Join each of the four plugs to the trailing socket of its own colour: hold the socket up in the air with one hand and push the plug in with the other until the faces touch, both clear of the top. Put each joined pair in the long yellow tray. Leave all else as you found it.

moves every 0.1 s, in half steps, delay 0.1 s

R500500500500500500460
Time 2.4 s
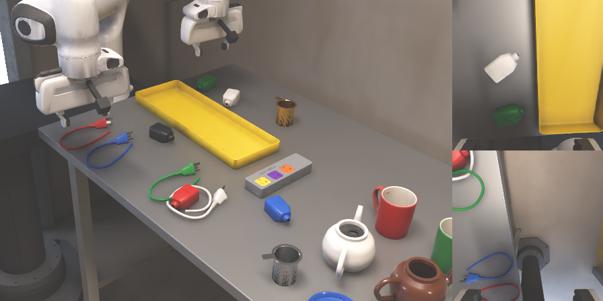C532 R428665540500600500420500440080e317587577 L496673665500600500420500440080e399567707

R505504503498496499460 L499502502502496501500
R513510506498490499460 L498506506503490502500
R524518511497480498500 L498512511505480503500
R534526514493472496500 L498516513505472506500
R539530517493468493460 L498516518507468507500
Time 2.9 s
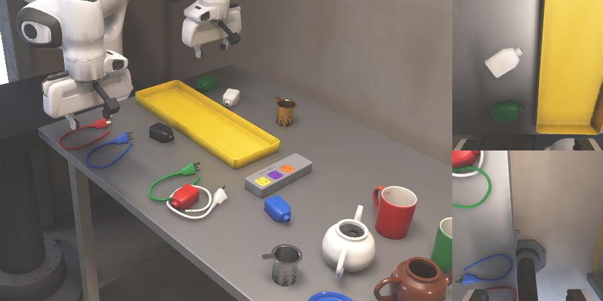C532 R433668543502600497429500429046e320590577 L496675667497600503429500429080e401566705

R541532518493466493500 L498518518507466507500
R541532518494466491500 L496520517506464509500
R543532519494466491500 L498520518506464509500
R542532516494466491500 L498518518503466509500
R542532516495466489500 L496518517503466509500
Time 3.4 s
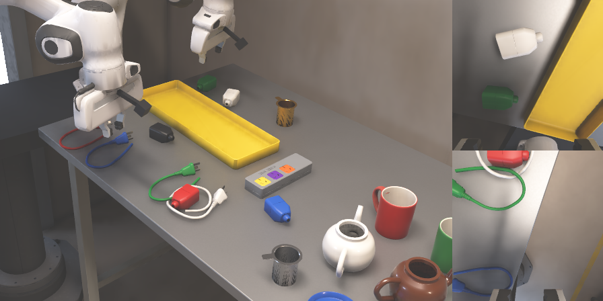C532 R445677548511599494456499410027e326597576 L495680671487599506457500410080e406566703

R543532519495466489500 L498518518505464511500
R543532519495466489500 L498518518503466509500
R541532518498466489500 L496518517502466511500
R541532518498466489500 L496520517502466511500
R542534516498466489500 L496520517500466510500
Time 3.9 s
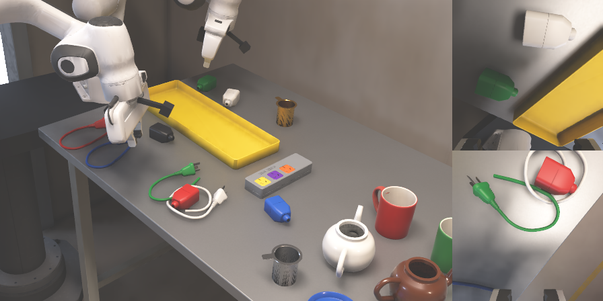C532 R456686552522598496489498401027e332606574 L494685676476597503490500400080e413566702

R541534521501464488500 L496518517500464510500
R541532518501466488500 L496518517499464512500
R542532516501466488500 L499518516498466511500
R543532522502466489500 L496518517498466511500
R543532519502466489500 L497518515498464511500
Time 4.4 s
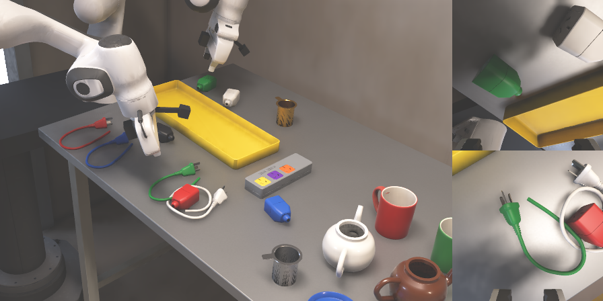C532 R468694558531595505523498403027e338620572 L493690681467594492524500403080e418566702

R540532520502466489500 L499520516496464509500
R538528519504468491500 L498518518496466509500
R531524514503476492500 L496518517496466509500
R522518510502484494500 L497520515494466508500
R514508507502490497500 L497518515493464507500
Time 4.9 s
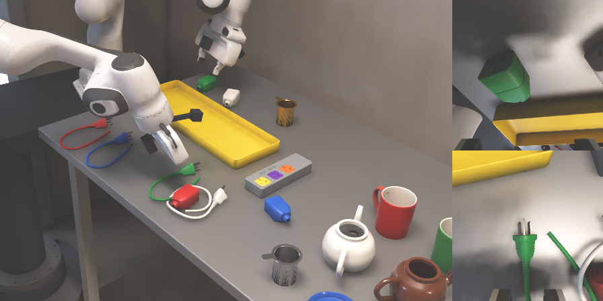C532 R477702562535592516547497412027e343638573 L492696685464590476556500417080e424567703

L499518516492464509500
R500502500 L499518516492466509500
L499516516493468507500
L497512512495474504500
L499510509498482503500
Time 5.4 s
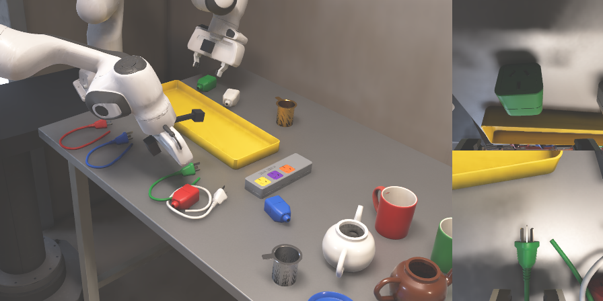C532 R478702563535592517549498413027e343640574 L492700689468586459579500438080e428568704

L499506504498490503500
hold
hold
hold
R500504500
R500518500
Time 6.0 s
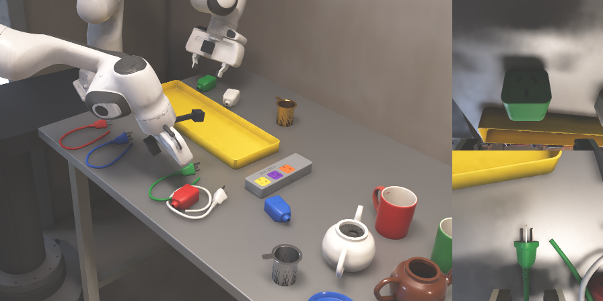C532 R478702563535592517549498413027e343640574 L492701690469585457581500442080e428568705

R502534501 L500504500
R501542503 L500520500
R502538501 L499536502
R502532501 L499544502
R499530502 L501542503
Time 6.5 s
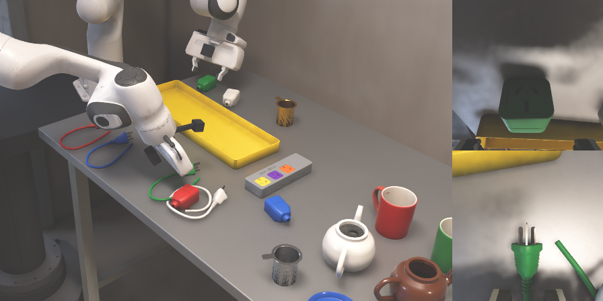C532 R478711563535592517549498413027e344648575 L492706690469585457581500442080e435570704

R500518500 L502536501
R500510500 L500528500
L500514500
L500504500
hold
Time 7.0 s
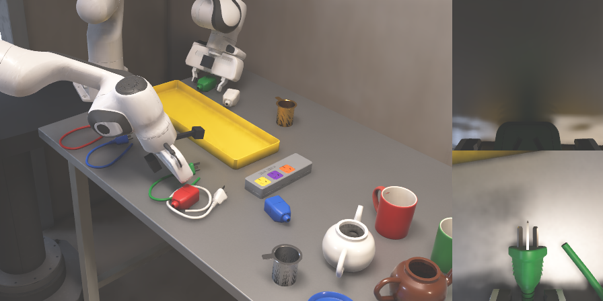C532 R478714563535592517549498413027e344650576 L492713690469585457581500442080e441572703

R500500500500500500472 L500500500500500500460
L500500500500500500460
L500500500500500500460
hold
L500500500500500500460
L500500500500500500460
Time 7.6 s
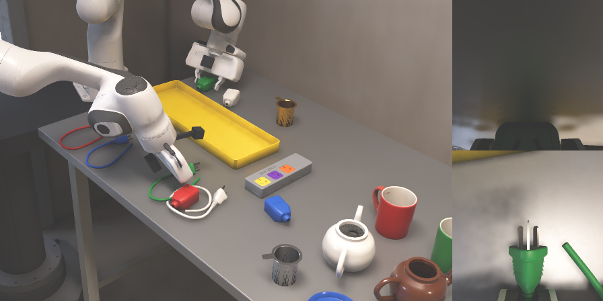C532 R478714563535592517549498413010e344650576 L492713690469585457581500442042e441572703

L500500500501500498460
L500500500500500500490
R499498497 L500496500500500500490
R498490492500506500500 L500480500500500500490
R493482486501512498500 L499460494500502500500
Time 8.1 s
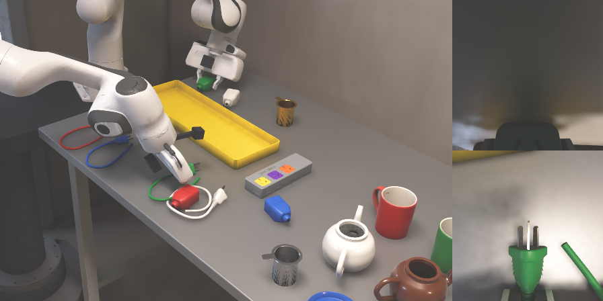C532 R478714563535592516547498412010e344648575 L492712690469585457581500442042e439571703

R491480477499516497500 L497444483500514500500
R488490472500520500500 L496442471500524500500
R484494467499522502500 L495462461500532500500
R483492462500522500500 L494486455499536502500
R473490458500514500500 L494498452499536502500
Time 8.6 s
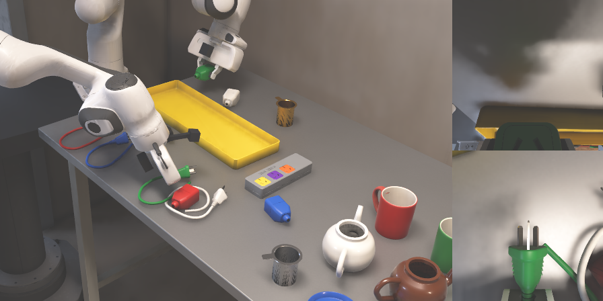C532 R474710554538592509529497404010e342636570 L491701682460585465566500424042e430569702

R462488450500506500500 L492498451500536500500
R462472450500502500500 L492498451500536500500
R467456463 L493500454500536500500
R469432481501492503500 L494500455500536500500
R463418490499482502500 L494498452500536500500
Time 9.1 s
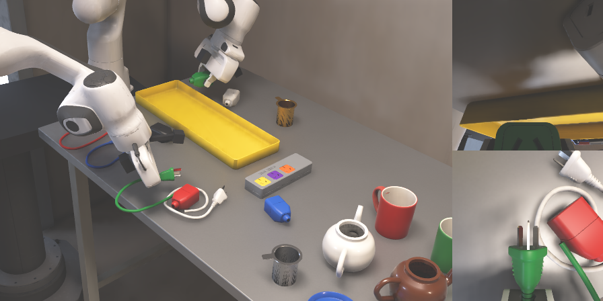C532 R464701544538592509528497404010e335621563 L489700669451585482535500406042e433570697

R451436491500472500500 L494500452500536500500
R437468493502466501500 L493500454498536499500
R431488492503462502500 L494500452498536499500
R431490492502462501500 L494498455500534500500
R432490490502462501500 L495498453500534500500
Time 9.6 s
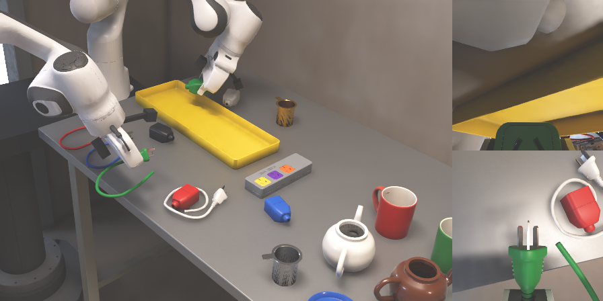C532 R448691541534592519556496417010e321605555 L487700656447585499501500400042e437571692

R431490492502462501500 L494500452500536500500
R431490492502462501500 L494500452500538500500
R431490492502462501500 L494498455500536500500
R434492491501462503500 L495498453500534500500
R438492492502466504500 L495500453500536500500
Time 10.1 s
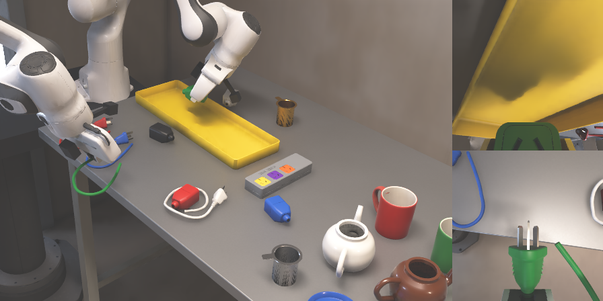C532 R429689539525592529582496442010e309597549 L485700643450585518467500406042e440574686

R454492493502474501500 L495500453500536500500e517512482
R469496496502482501500 L495498453500536500500
R486498500 L495498453500536500500
L494500452500536500500
L497500452500536500500
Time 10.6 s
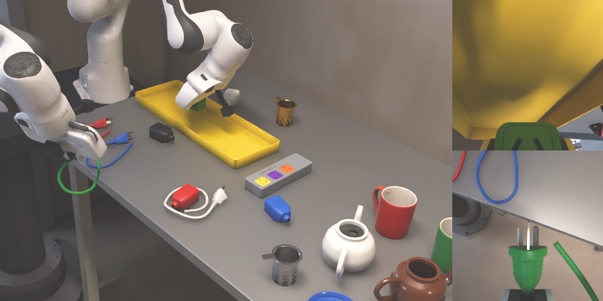C532 R421688538520592533589498454010e304595548 L484700630460585534436500424042e443577680

L495500453500536500500
L494498452500536500500
L495498453500536500500
R500500500 L498500453500536500500
L495500451500536500500
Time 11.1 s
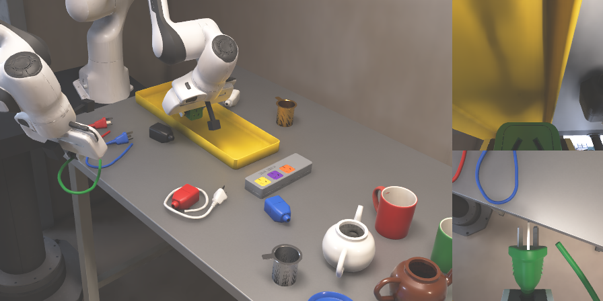C532 R421688538520592533589498454010e304595548 L483699617474585546413500451042e445581673

L494500452500536500500
L497498452500536500500
L497500452500536500500
L495500451499536497500
L495500453499536497500
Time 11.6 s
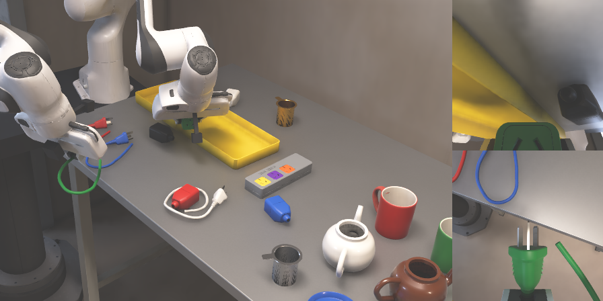C532 R421688538520592533589498454010e304595548 L481699603491585552401500484042e446585665

L497498452500536500500
L497498452500536500500
L495502451500536500500
L495516453500536500500
L497532459498532499500
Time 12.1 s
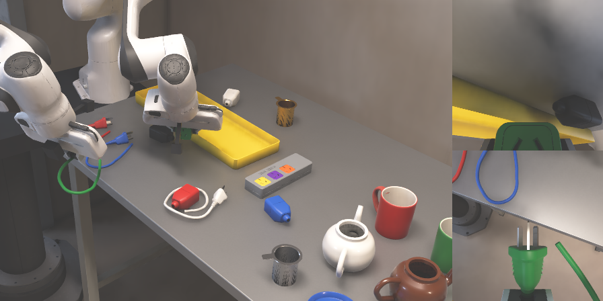C532 R421688538520592533589498454010e304595548 L480700590509585552402499519042e445590658

L499546477498518499500
L500552493
L502546501500500500500
L500534500500502500516
L498516499
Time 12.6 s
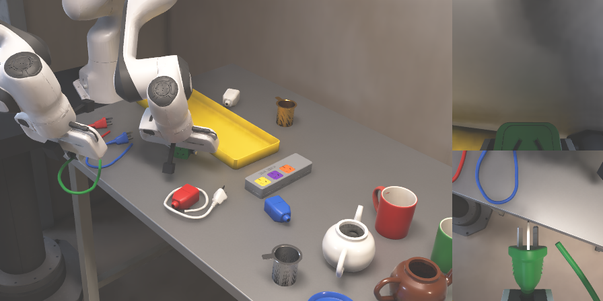C532 R421688538520592533589498454010e304595548 L480712587514585551404500527042e448596653

hold
hold
hold
hold
L500500500494500501500
L500502500486500503500
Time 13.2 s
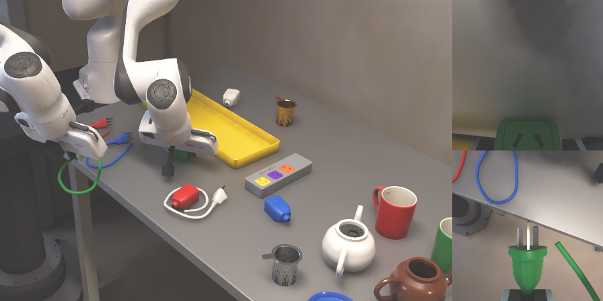C532 R421688538520592533589498454010e304595548 L480713587514585551404500527058e448596654

L500502500477498506500
L500500500470498509500
L500500500466500511500
L501502498463500511500e513476545
L501502498462500510500e514480543
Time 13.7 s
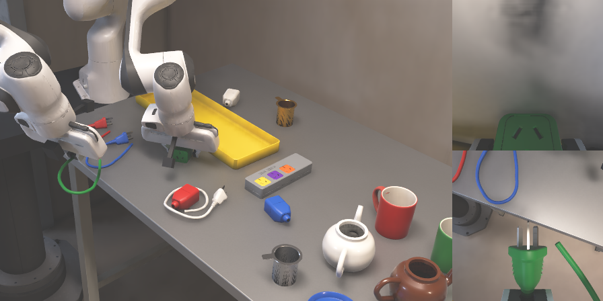C532 R421688538520592533589498454010e304595548 L480713587508596528404500527058e450589663

L500502500463500511500
L498500499463500511500
L501502498463500511500
R500500500 L503500499464500510500
L501502498464500510500
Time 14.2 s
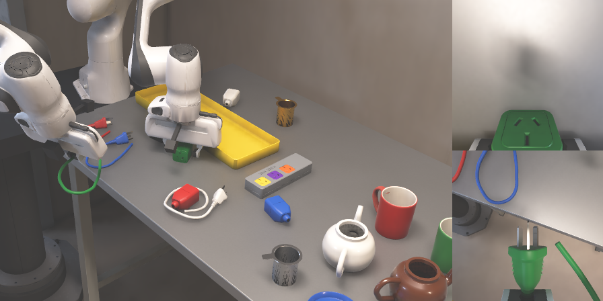C532 R421688538520592533589498454010e304595548 L480713586498600494404500527058e454586673

L498502499464500510500
L500502500467500509500
L501502498476500508500
L501502498484498506500
hold
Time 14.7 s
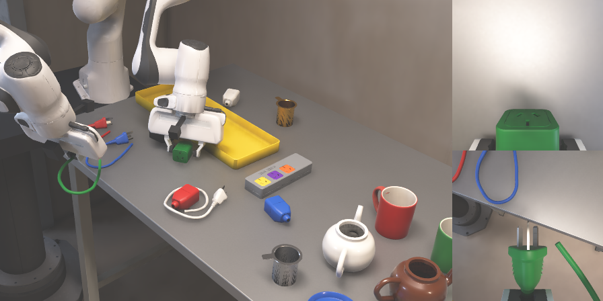C532 R421688538520592533589498454010e304595547 L480714586491594468404500527058e462589680

L500500500496500502500
hold
hold
hold
hold
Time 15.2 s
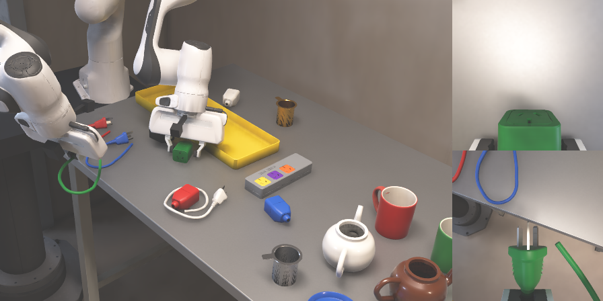C532 R421688538520592533589498454010e304595547 L480714586490593465404500527058e463590681

L500500500500500500460
L498500499500500500460
L500500500500500500460
hold
hold
L498500499500500500460
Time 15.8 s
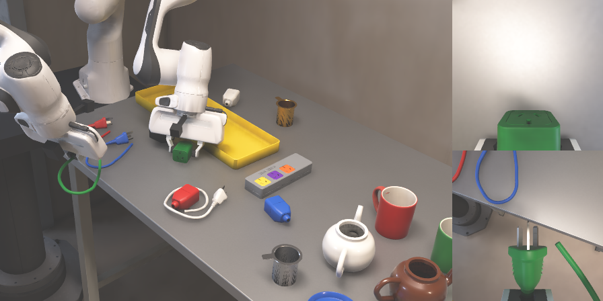C532 R421688538520592533589498454010e304595547 L480714586490593465404500527042e463590681

hold
L500500500
L500488500
L499470502
L491446499500502500500
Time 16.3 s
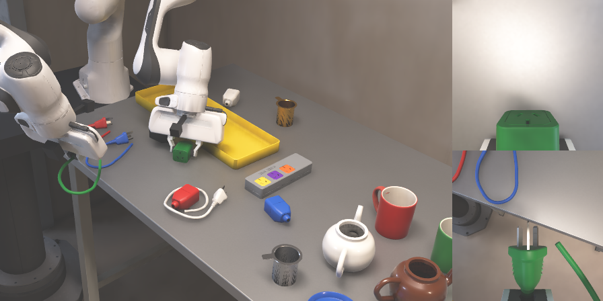C532 R421688538520592534589498454010e304595547 L480712586490593465404500527042e461588683

L476426493500504500500
L450426488500508500500
L422444483502512501500
L406462477502516501500
L399468475500516500500
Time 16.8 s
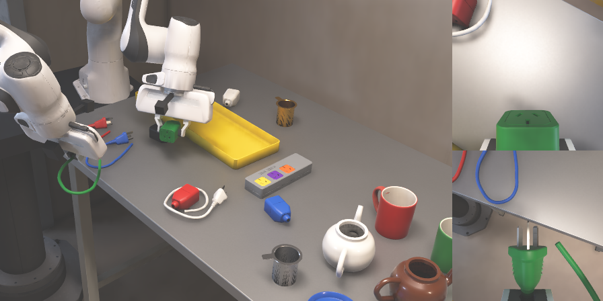C532 R421688538520592534589498454010e304595547 L466695583488593466406500533042e450579687

R503500507 L402472474500516500500
R509500518 L407476473500514500500
R516500530 L424482470499510502500
R519498537 L443488466499508502500
R516500533 L463494465
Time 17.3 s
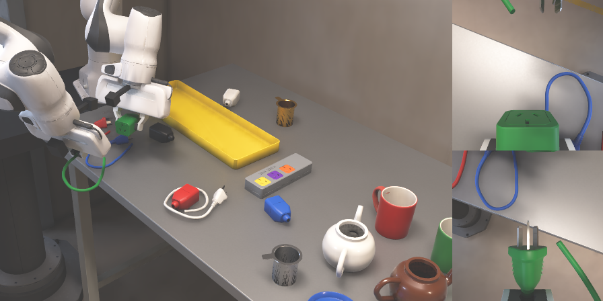C532 R424688543520592533589498454010e306595549 L442689576484593468410500544042e443576684

R514500529 L475498466
R509500518501500498500 L485498475
L495498489
L498500499
hold
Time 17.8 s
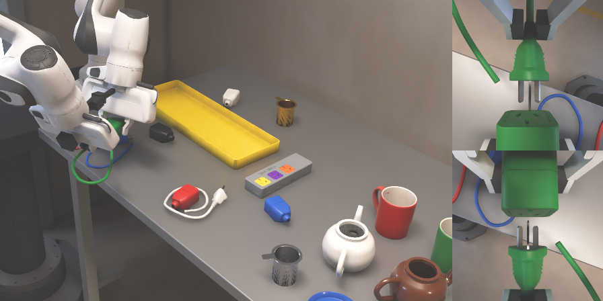C532 R426688548520592534589497454010e308596550 L437688569483593468411500545042e443577680

hold
hold
R503500502499500502500
R505500506499500504500
R506500509
R503500507
